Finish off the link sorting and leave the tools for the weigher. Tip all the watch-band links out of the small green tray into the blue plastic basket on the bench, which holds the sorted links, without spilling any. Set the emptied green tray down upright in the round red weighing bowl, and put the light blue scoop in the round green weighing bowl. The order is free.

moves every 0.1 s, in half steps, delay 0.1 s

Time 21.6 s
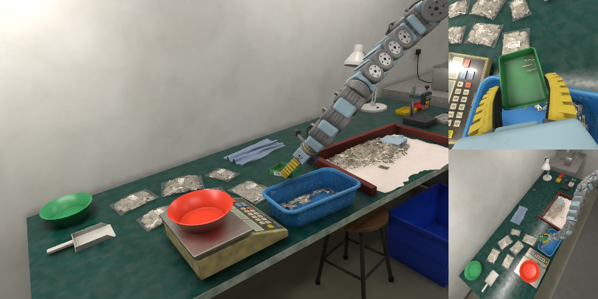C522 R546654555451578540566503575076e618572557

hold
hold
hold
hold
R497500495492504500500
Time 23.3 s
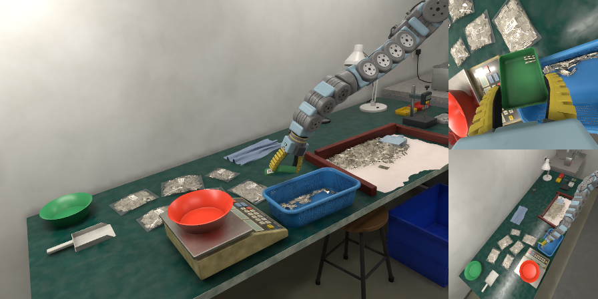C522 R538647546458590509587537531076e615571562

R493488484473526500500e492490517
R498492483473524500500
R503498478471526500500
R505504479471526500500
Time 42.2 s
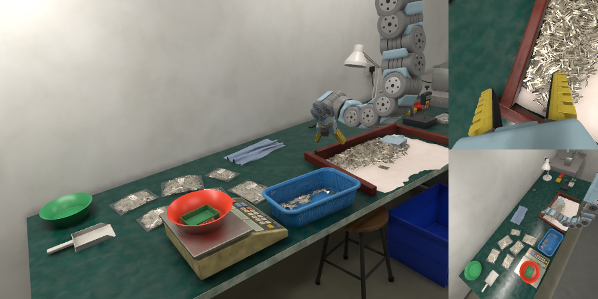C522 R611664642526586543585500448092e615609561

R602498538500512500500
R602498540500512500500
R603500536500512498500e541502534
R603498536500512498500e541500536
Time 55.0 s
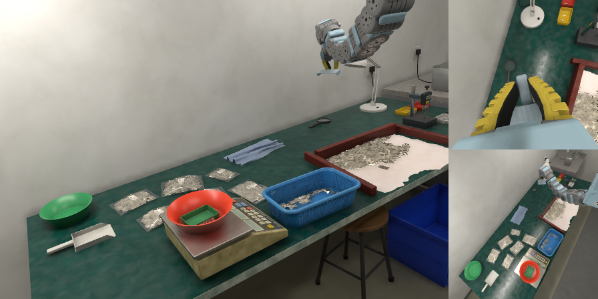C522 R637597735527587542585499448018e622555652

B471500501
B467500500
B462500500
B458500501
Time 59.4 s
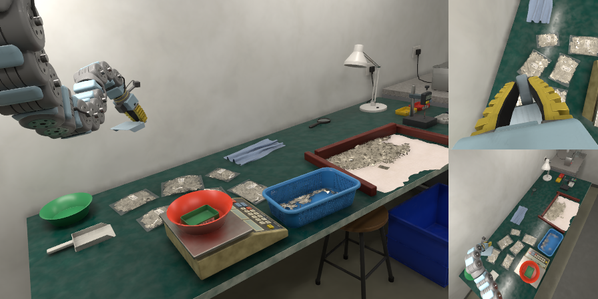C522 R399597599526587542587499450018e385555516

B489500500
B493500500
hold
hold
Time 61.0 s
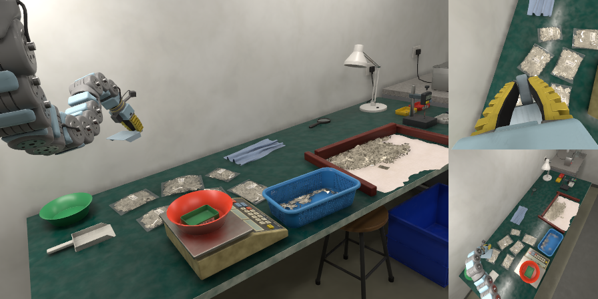C522 R394607596526587542587499450018e381565514

R500560500e498556500
R500556500e498554500
R500546500e500548500
R500538500e500542500
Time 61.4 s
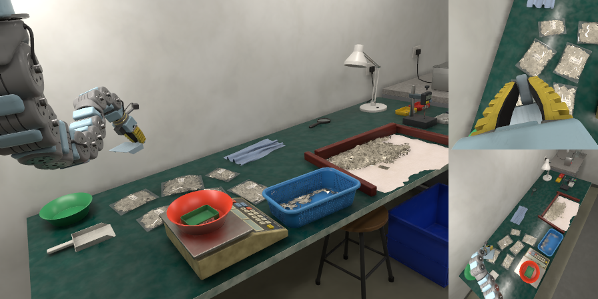C522 R394620596526587542587498450018e381577514

R502540500e500542500
R500538500e502542500
R500536502e508544502
R500542500e510548502
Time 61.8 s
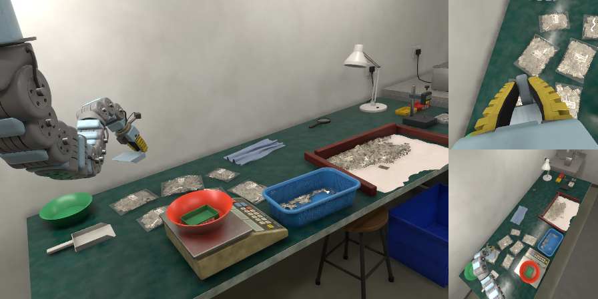C522 R394629596525587542587499450018e379586513

R500546500e507550504
R500548500e507552504
R500546502e507552504
R498544500e508548502
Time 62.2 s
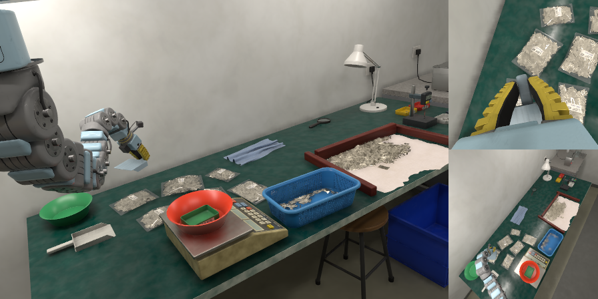C522 R394639596525587542587499450018e380596513

R498542500e505548503
R500542500e507550504
R500544502e509550504
R500544500e507548504
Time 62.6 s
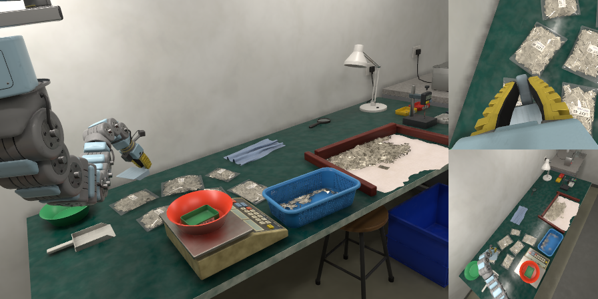C522 R394649596525587542587499450018e380606513

R500544500e507550504
R500546500e507550504
R500546500e507550504
R500540500e507548504
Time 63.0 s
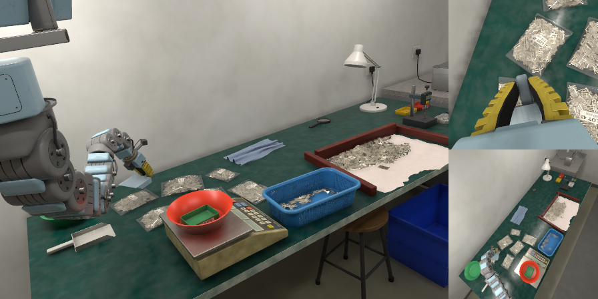C522 R394659596525587542587499450018e380616513

R498534502e507544504
R500526502e505538505
R500518500
R500510500e510512502
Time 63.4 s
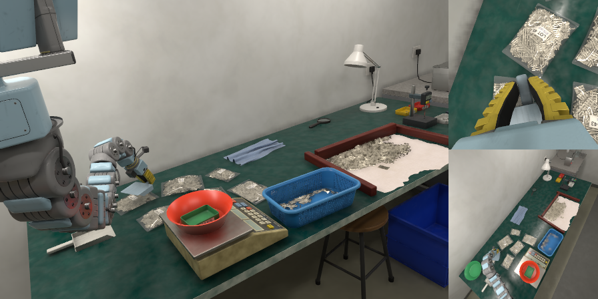C522 R394667596525587543587499450018e379625513

R500504500
Re512504503
Re514504503
Re514506503
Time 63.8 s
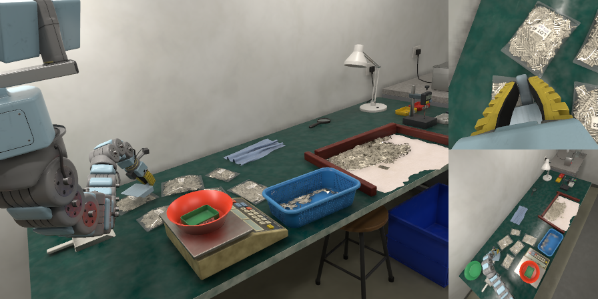C522 R394668596526587542587499450018e379626513

Re514508503
hold
hold
hold
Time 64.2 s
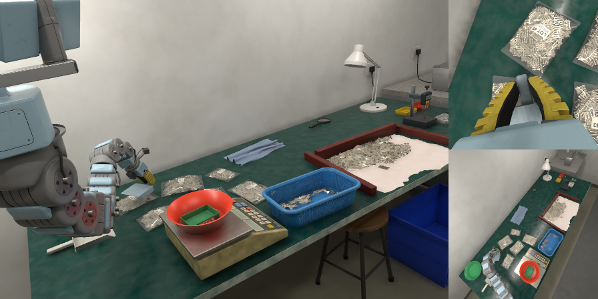C522 R394668596526587542587499450018e379626513

hold
hold
hold
hold
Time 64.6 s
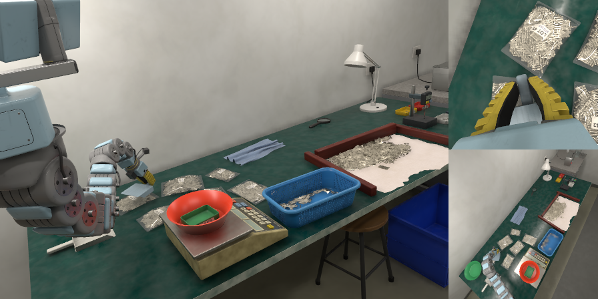C522 R394668596526587542587499450018e379626513

hold
hold
hold
R483488504500496500500
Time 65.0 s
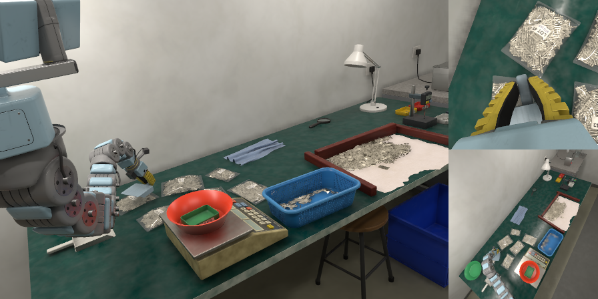C522 R394668596526587542587499450018e379626513

R463474508500494500500
R444460512500490500500
R433456513500488502500
R421454513500484502500
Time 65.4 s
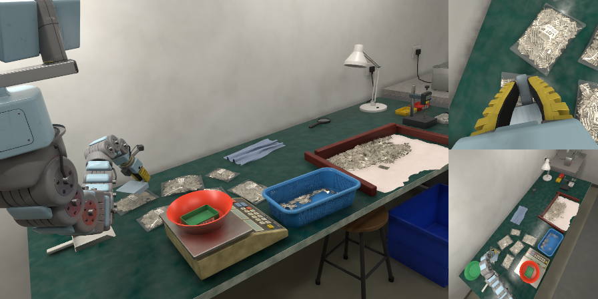C522 R387663598524587544589499454018e376621514

R411454511500482502500
R406462507500482502500
R405474503500482500500
R400486498500480500500
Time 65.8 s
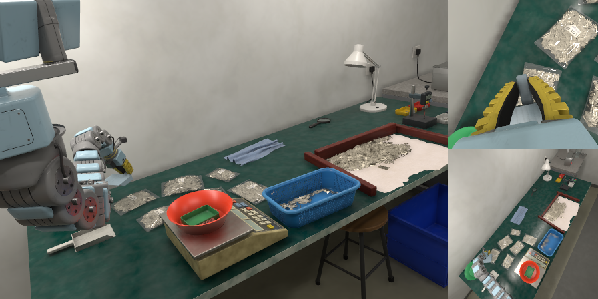C522 R368653600517587546594500466018e369612516

R399494493502480502500
R400502489502480502500
R401510486500478500500e456492488
R401516484500478500500
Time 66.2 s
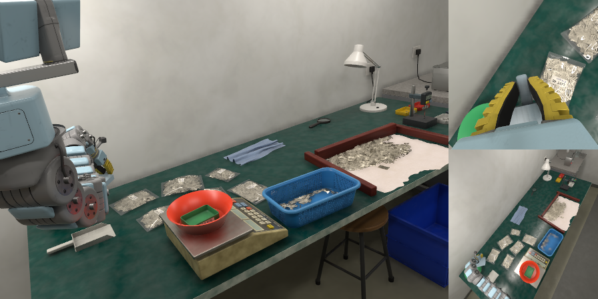C522 R346652599510587549598500480018e360607515

R400518481500480502500
R403520478502480502500
R405518474502478500500e462498485
R404520472500478500500e458496486
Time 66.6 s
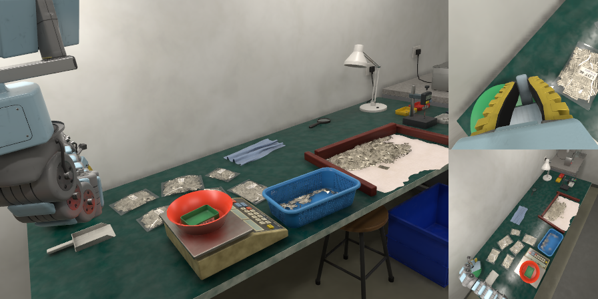C522 R325656595503587549600500495018e351604513

R408522473500480502500
R420520473500482502500
R434516477500484502500
R451512483500488500500e475498492
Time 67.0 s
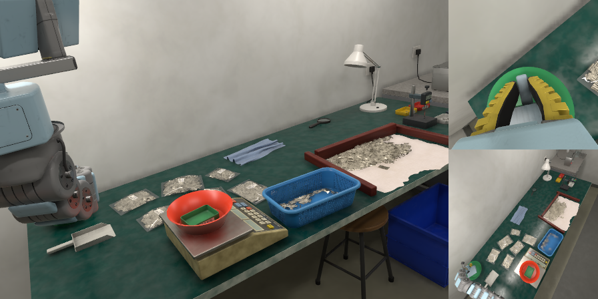C522 R305660589495587549599500510018e342602511

R467506490502492500500e483504492
R485506493
R496500499
hold
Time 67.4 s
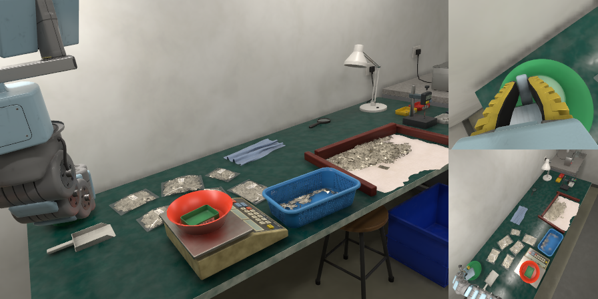C522 R297662586492587549599499517018e338602510

hold
hold
hold
hold
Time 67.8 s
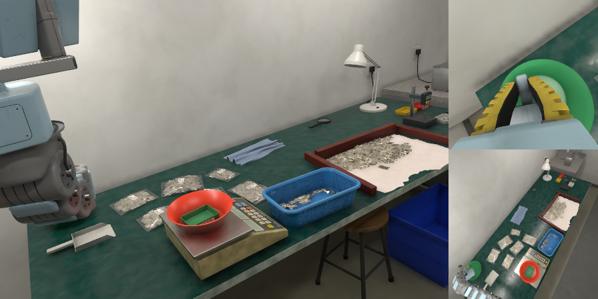C522 R297662586492587550599500517018e338602510

hold
hold
hold
hold
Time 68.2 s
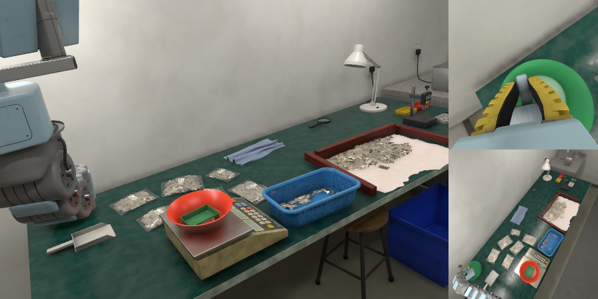C522 R297662586492586550599500517018e338602510

hold
hold
hold
hold
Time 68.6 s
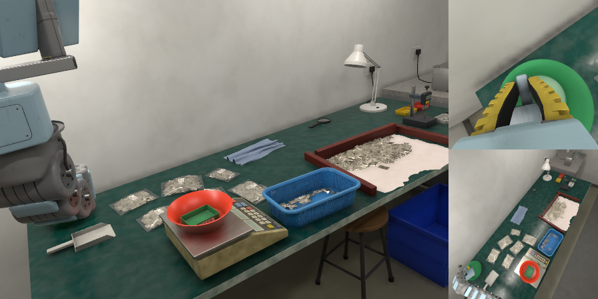C522 R297662586492587550599500517018e338602510

hold
hold
hold
hold
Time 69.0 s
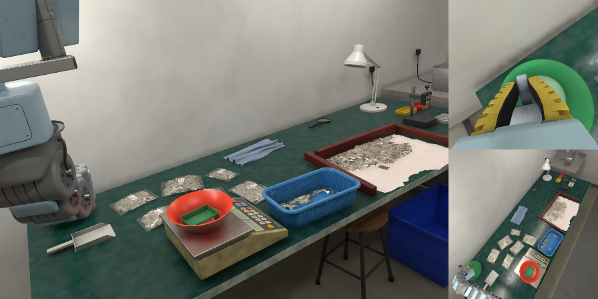C522 R297662586492586550599500517018e338602510

hold
hold
hold
hold
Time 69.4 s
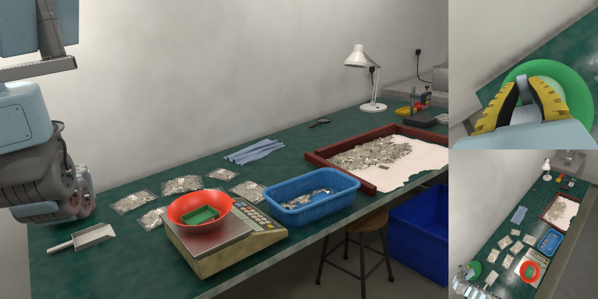C522 R297662586492587550599500517018e338602510

hold
hold
hold
hold
